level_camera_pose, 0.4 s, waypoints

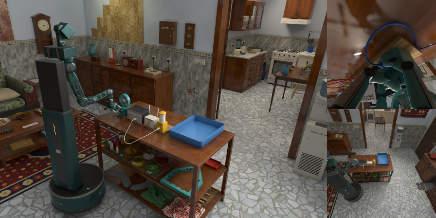R -417 985 2198, 54 82 20, 40 -46 79, 20, tips 0 30 106, 10 6 149, -12 7 150. Base. Camera 1040, 1 39 92, 100 -3 0
R396746799554582520540454579020t500500500i500500500m500500500 B500500500

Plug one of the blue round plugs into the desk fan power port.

R395746799553583519542455579039i512507497m488507497
